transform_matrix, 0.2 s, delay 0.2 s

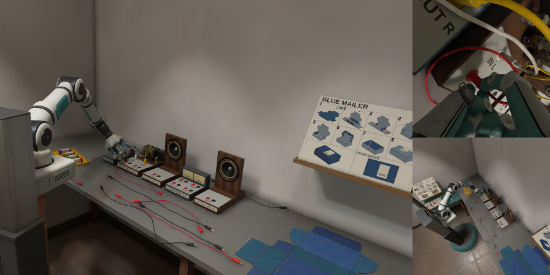R 742 41 73, 22 -59 -78, -33 -80 51, 23, tips 0 23 109, 9 -1 143, -16 -18 81, -4 10 143, -16 -5 147. Base. Camera -770 -934 787, 91 29 -30, 33 -94 9
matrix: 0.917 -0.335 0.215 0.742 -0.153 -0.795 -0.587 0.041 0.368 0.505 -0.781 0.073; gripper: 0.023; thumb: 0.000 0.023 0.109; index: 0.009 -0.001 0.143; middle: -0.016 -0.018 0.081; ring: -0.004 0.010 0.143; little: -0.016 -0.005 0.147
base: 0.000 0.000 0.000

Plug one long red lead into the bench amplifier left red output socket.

matrix: 0.919 -0.333 0.211 0.739 -0.154 -0.797 -0.584 0.043 0.363 0.504 -0.784 0.057; gripper: 0.010; thumb: 0.000 0.028 0.100; index: -0.002 0.002 0.136; middle: -0.012 -0.017 0.093; ring: 0.003 -0.001 0.135; little: -0.015 -0.005 0.147
